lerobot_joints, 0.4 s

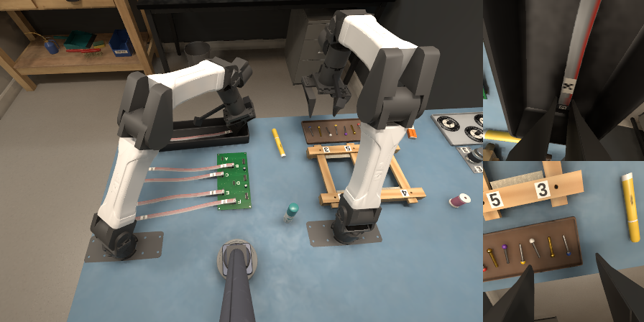R joints 0 27 72 83 89 0, 399 -295 118, -4 2 -100, -1 100 2, 75. L joints 38 46 63 58 75 -46, 435 -14 20, 2 -34 -94, 100 6 0, 17. Camera -91 -5 632, 54 -4 -84, -7 -100 0
{"right_j1.pos": 0.4, "right_j2.pos": 27.5, "right_j3.pos": 71.5, "right_j4.pos": 83.5, "right_j5.pos": 88.9, "right_j6.pos": -0.3, "right_grip.pos": 100, "left_j1.pos": 38.5, "left_j2.pos": 46.0, "left_j3.pos": 62.5, "left_j4.pos": 58.0, "left_j5.pos": 75.2, "left_j6.pos": -46.0, "left_grip.pos": 22}

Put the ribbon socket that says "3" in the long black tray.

{"right_j1.pos": 0.4, "right_j2.pos": 27.5, "right_j3.pos": 71.5, "right_j4.pos": 83.5, "right_j5.pos": 88.9, "right_j6.pos": -0.3, "right_grip.pos": 80, "left_j1.pos": 38.5, "left_j2.pos": 46.0, "left_j3.pos": 62.7, "left_j4.pos": 57.3, "left_j5.pos": 75.2, "left_j6.pos": -45.9, "left_grip.pos": 42}
